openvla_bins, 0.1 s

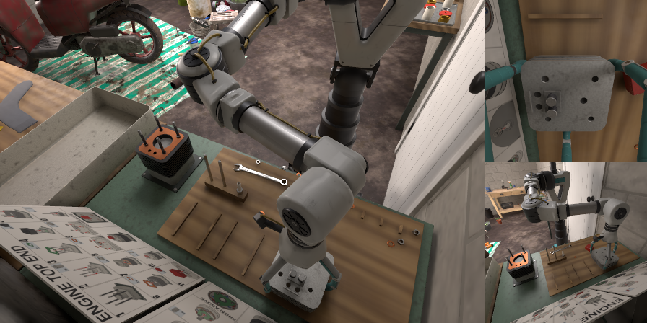R 115 240 587, 7 62 78, 86 -44 27, 131, tips 0 -70 199, 64 38 200, -62 37 200. Base. Camera 662, -7 -62 -78

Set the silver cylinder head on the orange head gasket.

128 128 128 128 128 128 169 128 128 128 128 128 128 128 128 128 128 128 128
